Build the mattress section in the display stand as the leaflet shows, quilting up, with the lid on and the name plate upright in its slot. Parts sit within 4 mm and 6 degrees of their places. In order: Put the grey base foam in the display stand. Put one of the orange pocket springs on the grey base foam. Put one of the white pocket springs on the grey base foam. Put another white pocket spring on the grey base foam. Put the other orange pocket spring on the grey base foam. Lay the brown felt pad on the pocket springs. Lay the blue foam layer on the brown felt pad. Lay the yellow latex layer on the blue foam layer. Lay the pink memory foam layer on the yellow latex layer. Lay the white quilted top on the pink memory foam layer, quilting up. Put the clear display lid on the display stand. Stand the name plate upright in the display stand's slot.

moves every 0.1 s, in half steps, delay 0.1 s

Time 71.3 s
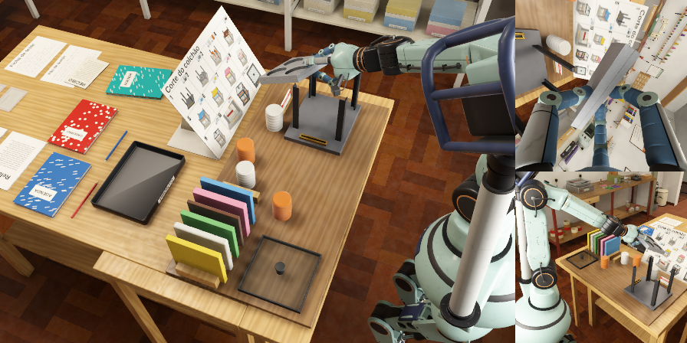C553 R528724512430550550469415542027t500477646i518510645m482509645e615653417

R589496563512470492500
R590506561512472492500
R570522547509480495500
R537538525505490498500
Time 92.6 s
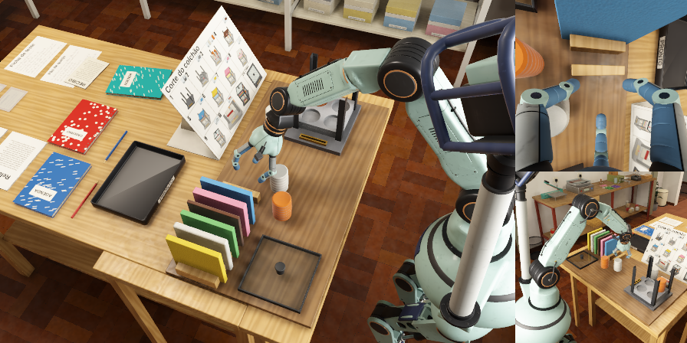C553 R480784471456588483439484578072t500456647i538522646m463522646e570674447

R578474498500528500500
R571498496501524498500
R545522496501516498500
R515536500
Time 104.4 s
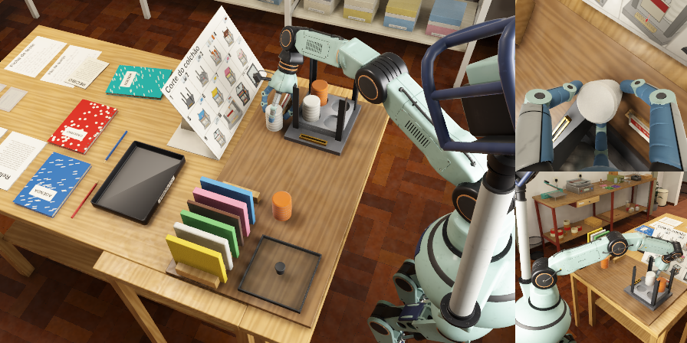C553 R498793532471588463524544587061t500462647i534520646m467519646e566718487

Rt500505500i496498500m503497500
Rt500502500i498499500m501499500
Rt500505498i494496498m506496498
Rt500508497i490494497m510494497
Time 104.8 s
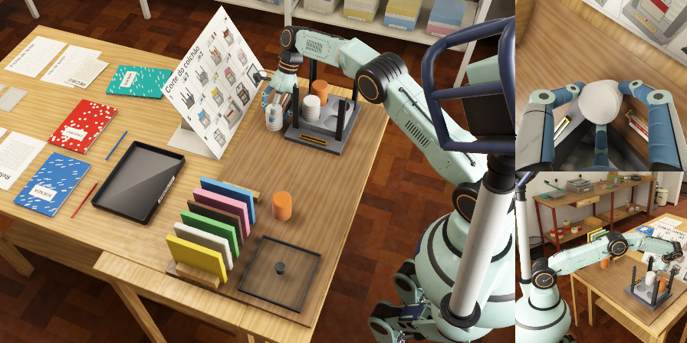C553 R498793532471588463524544587056t500466647i532519647m469518647e566718487

R502484501t500509497i489493496m511493496
R502456505499502502500t500507498i490493497
R507428516500506500500m511494497
R517410533498512499500
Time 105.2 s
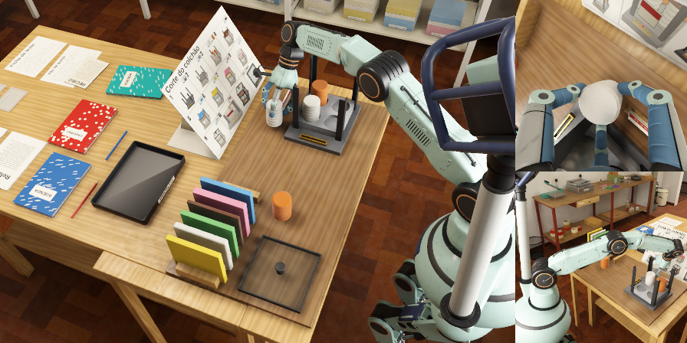C553 R498789532471588463525544586052t500468646i530518646m470518646e567716486

R529402541498516499500
R540404540498518499500
R554408528498522499500
R568416514501524498500
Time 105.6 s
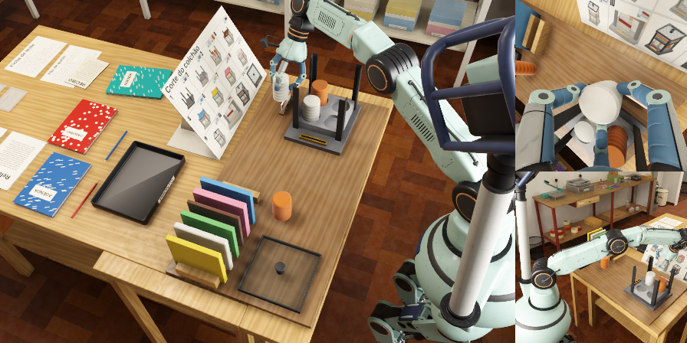C553 R504768540467588466534544583050t500468646i529517646m472517646e572712488

R581428497501524498500
R592452478498526499500i492495498m507494498
R600482464498526499500
R601510456499526497500
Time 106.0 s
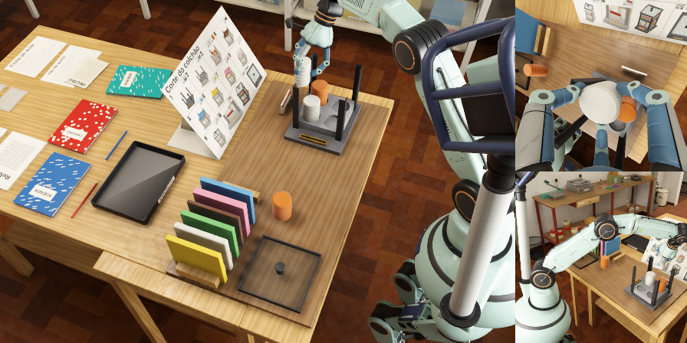C553 R521754540462588473550545574049t500468646i529517646m473517646e584689480

R596532454500524496500
R592546452501524496500
R567562449501524498500
R528580446502524501500
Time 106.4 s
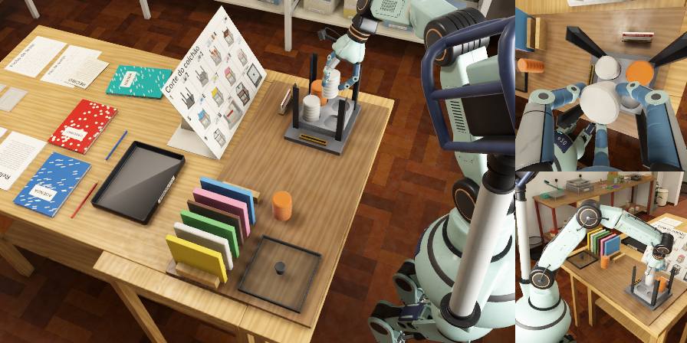C553 R543760530457589482565544562049t500468646i527517646m472517646e595672467

R502586458502520501500
R495574479500510500500
R500550496i495495498m507494497
R500526500
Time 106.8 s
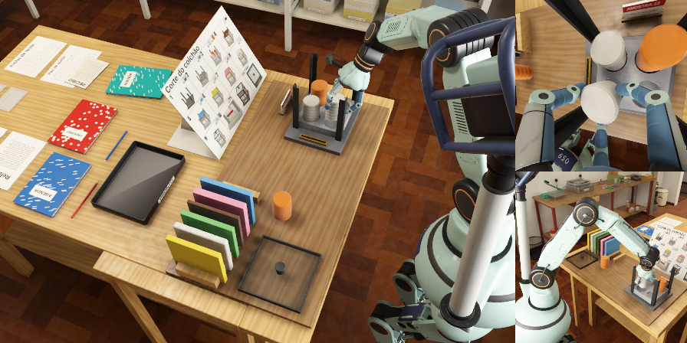C553 R545775523455588488571544555048t500468646i527517646m472516646e596670464

hold
hold
R500500500
hold
hold
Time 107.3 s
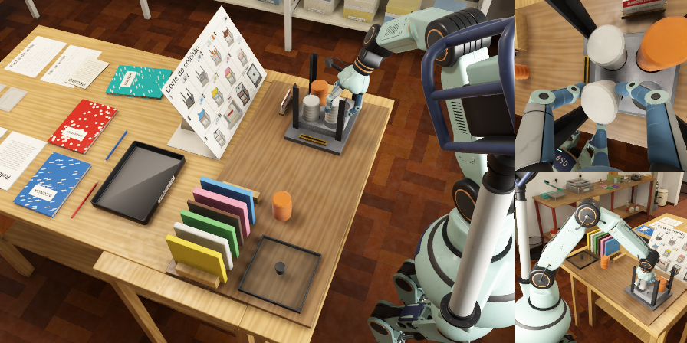C553 R545779523455588487571544555047t500468646i528516646m473515645e595671465

R499504497501500498500
R497508497
R497512497501500498500
R499518497
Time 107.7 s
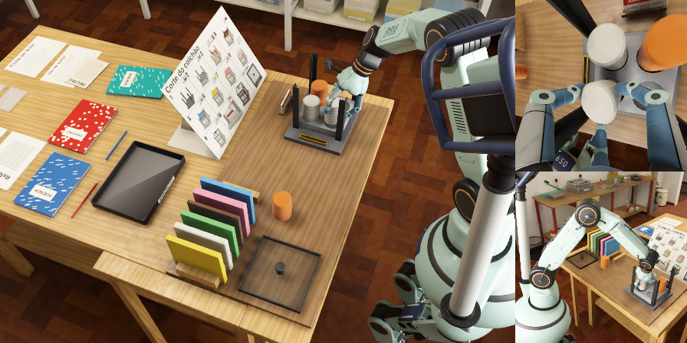C553 R544780522456589488571543555047t500469645i528516646m473515645e595671465

R500520500i494495498
R500518500
R500510500
Ri494496498
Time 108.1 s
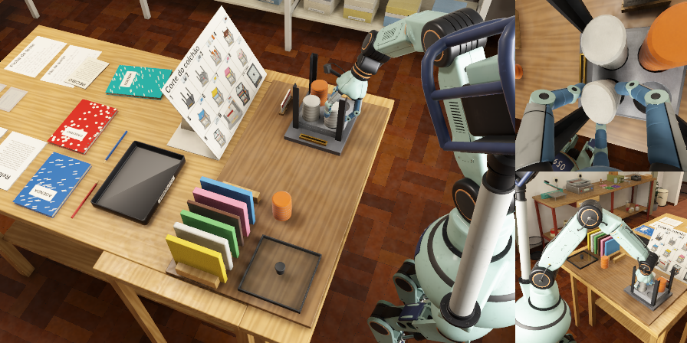C553 R544784522456589488571543555047t500469645i528515646m473515645e594672467

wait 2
Rt500503499i497498499m503498499
Rt500499500i499500500m501500500
Rt500498500i502501500m498501500
Rt500496500i504502500m496502500
Rt500492500i507504500m493504500
Rt500492501i506504501m494504501
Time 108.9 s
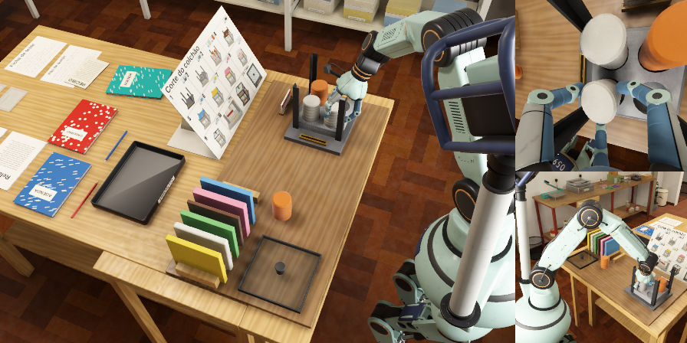C553 R544784522456589488571543555051t500467645i530516646m471516646e594672467

hold
hold
R500494500i501501500m499501500
R500482500m499501500
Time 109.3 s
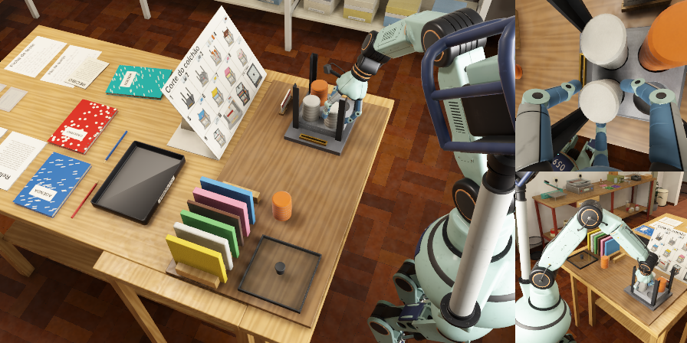C553 R544784522456589488571543555065t500459646i536520647m465520646e594672467

R500466500i500501500
R500450500
R500454500
hold
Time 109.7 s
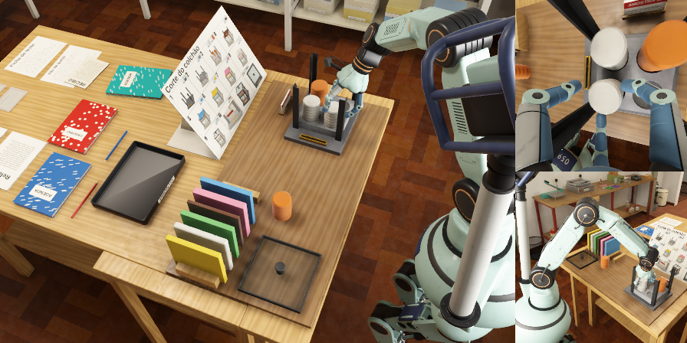C553 R544777522456589488571543555066t500459646i536520647m465521646e595670464

R500496500
hold
hold
R494472509506494496500t500499500m499500500
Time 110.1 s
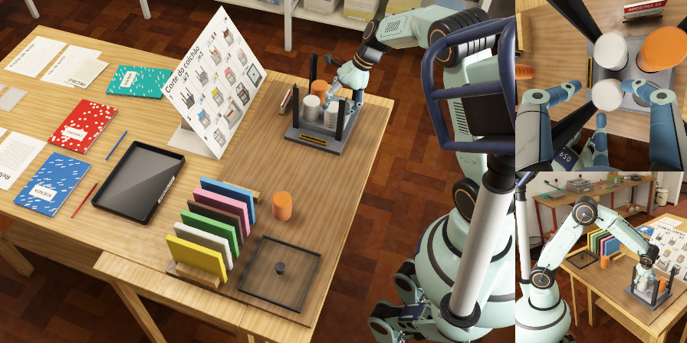C553 R544774522456589488571543555066t500459646i536521647m464521646e596669463

R485442516511488494500
R468422511516484491500
R451416500519482490500
R435420479519484490500
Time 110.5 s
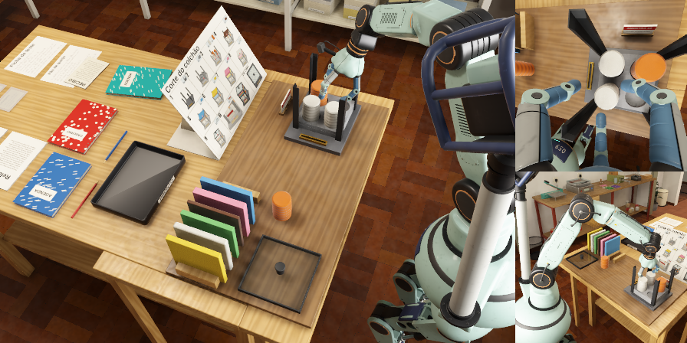C553 R539761524462592493568534565067t500458646i536521647m464521646e595667459

R428434459518484492500
R431454436518484492500
R440474418516488493500
R447492404515488495500
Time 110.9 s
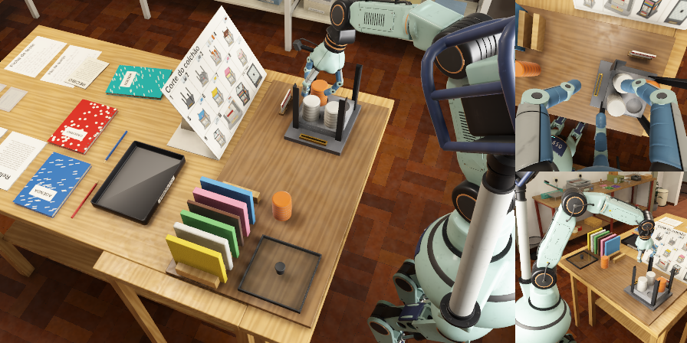C553 R525749514468595501561519577067t500458646i536521647m464521646e594662448

R457508401515488495500
R464520400512488496500
R467528399512488498500
R469536400512486498500
